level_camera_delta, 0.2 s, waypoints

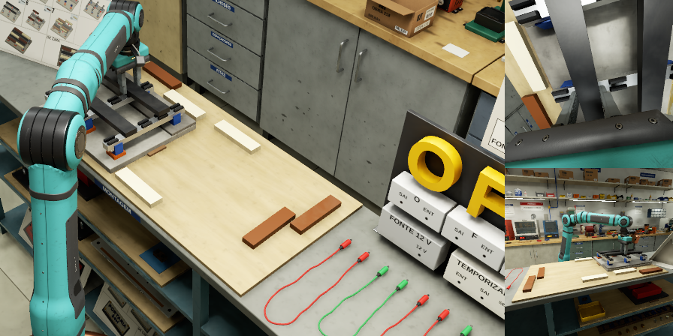R -288 1151 1640, 0 100 0, -72 0 -70, 37. Camera 2119, 3 66 75, 100 -5 0

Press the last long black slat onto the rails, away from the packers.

R499514501500500500490
